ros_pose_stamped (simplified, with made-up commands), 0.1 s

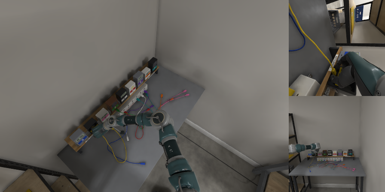R 604 -493 125, 59 -33 -74, 47 88 -3, 17, tips 17 24 124, 15 67 126, 7 44 66, -10 42 58, -22 40 54. Base. Camera 225 -186 1119, 7 -55 -83, -99 -13 0
pose: {position: {x: 0.6040, y: -0.4934, z: 0.1252}, orientation: {x: 0.221, y: 0.906, z: -0.099, w: 0.348}}
gripper: {position: 0.0166}
thumb: {thumb_x: 0.0167, thumb_y: 0.0242, thumb_z: 0.1240}
index: {index_x: 0.0153, index_y: 0.0674, index_z: 0.1258}
middle: {middle_x: 0.0068, middle_y: 0.0442, middle_z: 0.0657}
ring: {ring_x: -0.0104, ring_y: 0.0418, ring_z: 0.0583}
little: {little_x: -0.0219, little_y: 0.0403, little_z: 0.0538}
base: {forward: 0.0000, left: 0.0000, turn_left: 0.000}

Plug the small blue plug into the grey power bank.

pose: {position: {x: 0.6033, y: -0.4935, z: 0.1257}, orientation: {x: 0.221, y: 0.906, z: -0.099, w: 0.347}}
gripper: {position: 0.0164}
thumb: {thumb_x: 0.0156, thumb_y: 0.0247, thumb_z: 0.1240}
index: {index_x: 0.0149, index_y: 0.0688, index_z: 0.1258}
middle: {middle_x: 0.0058, middle_y: 0.0432, middle_z: 0.0727}
ring: {ring_x: -0.0104, ring_y: 0.0408, ring_z: 0.0643}
little: {little_x: -0.0219, little_y: 0.0403, little_z: 0.0568}
base: {forward: 0.0001, left: -0.0001, turn_left: 0.000}
